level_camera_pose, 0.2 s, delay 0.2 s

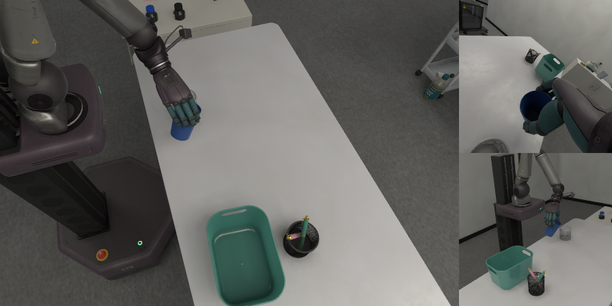R -103 704 535, 17 98 -9, 51 -17 -84, 61, tips 16 8 124, 21 83 125, 4 86 125, -12 82 121, -28 81 110. Camera 1574, 1 87 50, 100 -2 0
R474676384517598491551483416061t500500500i500500500m500500500r500500500l500500500

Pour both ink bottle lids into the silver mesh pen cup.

R472674388503598480576485437046t499523497i500487499m500493499r501496499
